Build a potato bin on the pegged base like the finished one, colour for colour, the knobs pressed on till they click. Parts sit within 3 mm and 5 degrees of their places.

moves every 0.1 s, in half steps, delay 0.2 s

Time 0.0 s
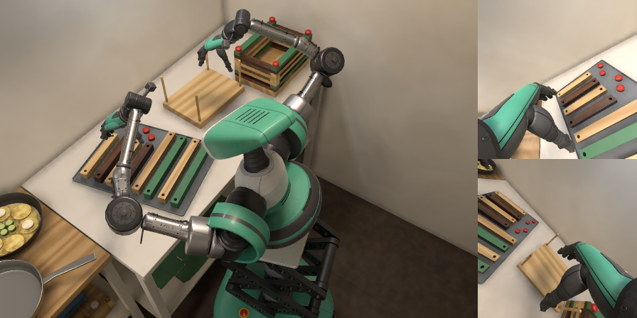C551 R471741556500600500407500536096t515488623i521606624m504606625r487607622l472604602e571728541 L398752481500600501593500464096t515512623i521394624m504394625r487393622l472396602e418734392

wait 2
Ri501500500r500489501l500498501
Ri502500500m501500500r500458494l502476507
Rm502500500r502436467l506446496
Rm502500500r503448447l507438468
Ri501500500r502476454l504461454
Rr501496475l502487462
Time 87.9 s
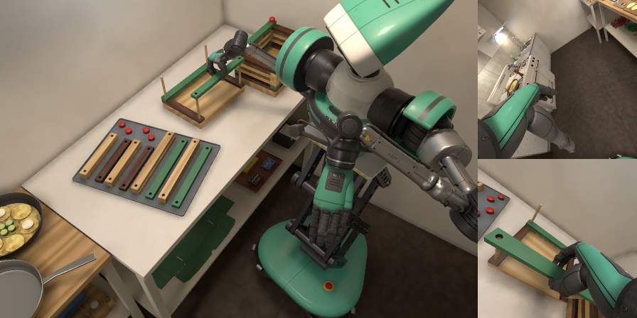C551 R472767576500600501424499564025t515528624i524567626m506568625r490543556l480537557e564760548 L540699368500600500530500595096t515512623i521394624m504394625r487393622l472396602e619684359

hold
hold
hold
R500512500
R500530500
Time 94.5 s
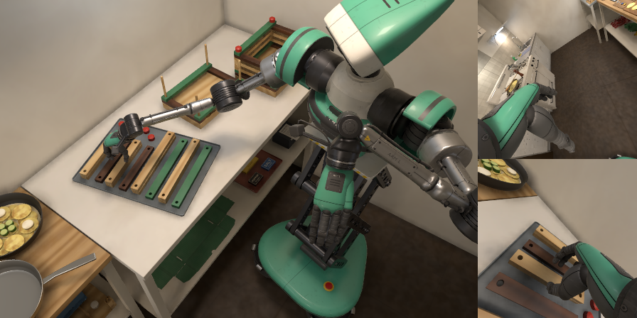C551 R380798495499600500406500535040t515519625i524574626m506575625r491540566l479539559e482742517 L540699368500600500530500595096t515512623i521394624m504394625r487393622l472396602e619684359

R501526499
hold
hold
hold
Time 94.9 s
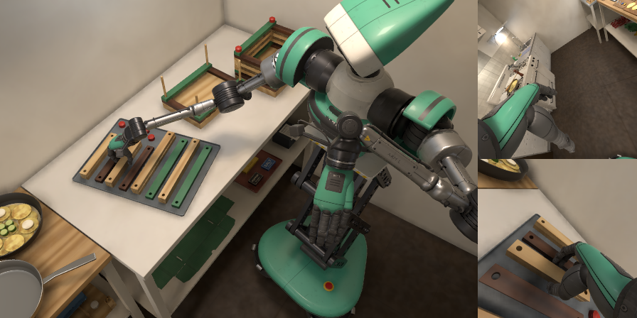C551 R381804497500600500406500535040t515519625i524574626m506575625r491540566l479539559e484744518 L540699368500600500530500595096t515512623i521394624m504394625r487393622l472396602e619684359

R500502500t500503500i500496500m500497500
R500504500t500505500i500493500m500495500
R500504500t500505500
Rt500505500i500495500m500495500
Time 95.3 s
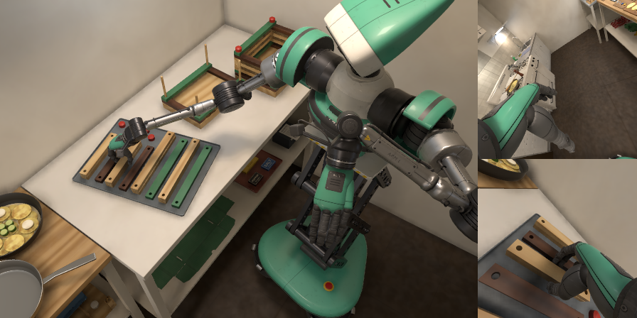C551 R381805497500600500406500535035t515521625i524571626m506572625r491540566l479539560e484744518 L540699368500600500530500595096t515512623i521394624m504394625r487393622l472396602e619684359

Rt500505500m500495500
Rt500506498i499495498m500498499
Rt501518495i498489497m500493497r499500497l500500498
Rt502526491i498485495m500490495
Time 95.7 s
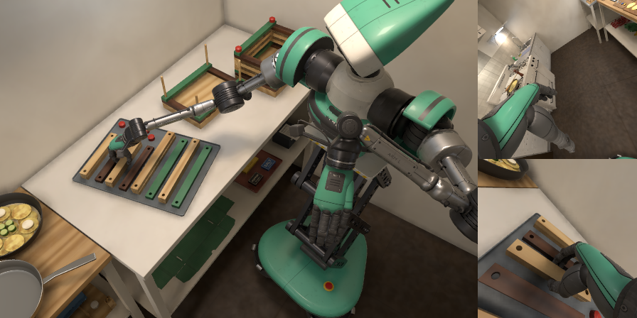C551 R381805497500600500406500535027t515525625i524567626m506568625r491540566l479539560e484744518 L540699368500600500530500595096t515512623i521394624m504394625r487393622l472396602e619684359

Rt503524492i498486496l501500497
Rt503525492i498485496m499489496r500500497
Rt503523493l501501498
Ri498486496m499490497r500500497l500500498
R500496500t503519495i498489497m500492498r500500497l500500498
